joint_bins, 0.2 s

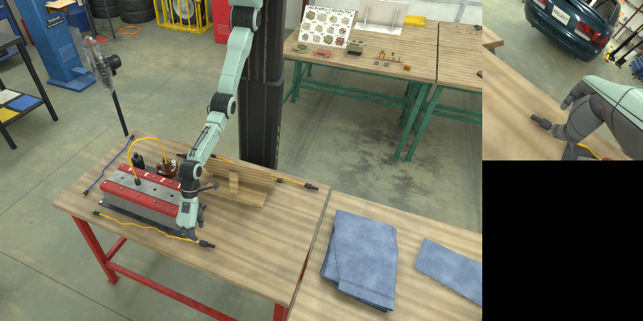R joints -4 44 39 7 -54 -2, 811 104 101, -14 9 -99, 99 10 -13, 23, tips 20 27 149, 20 86 150, 8 52 90, -13 48 80. Torso joints 795. Base. Camera 1439 591 1186, -67 -31 -67, -41 91 -2

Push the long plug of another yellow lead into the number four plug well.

128 128 128 128 128 128 51 128 128 128 128 128 128 128 128 128 128 128 128 112 128 128 128
